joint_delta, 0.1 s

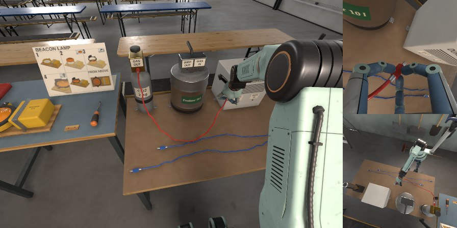R joints 18 30 90 -5 25 82, 601 -222 209, 40 -22 -89, -12 -98 18, 15, tips 0 -19 132, 10 5 131, -15 8 132. Torso joints 248. Base. Head -10 48. Camera 52 196 755, 66 -12 -74, -17 -98 0

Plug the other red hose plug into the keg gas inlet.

R484456531595481351485t500508494i498498499m508492493 B500500500
